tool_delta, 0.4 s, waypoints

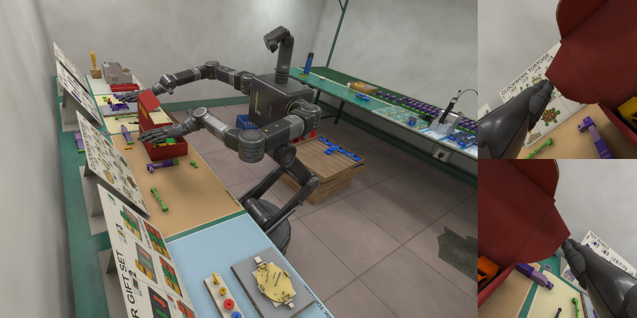R -478 591 1299, -34 91 -25, -75 -42 -52, 27, tips 46 106 75, 27 143 97, 4 153 102, -17 145 98, -40 122 85. L -264 591 937, -39 90 -18, 81 43 41, 27, tips 46 -106 75, 27 -143 97, 4 -153 102, -18 -145 98, -40 -123 85. Base. Camera 720, 7 54 84, 99 -12 0

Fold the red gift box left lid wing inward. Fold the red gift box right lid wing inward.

R531477488500499499501t511497499i500500500m500500500r499499500l500500500 L530526487499500501503t514504499i500500501m500500501r500500500l501500500 B500500500
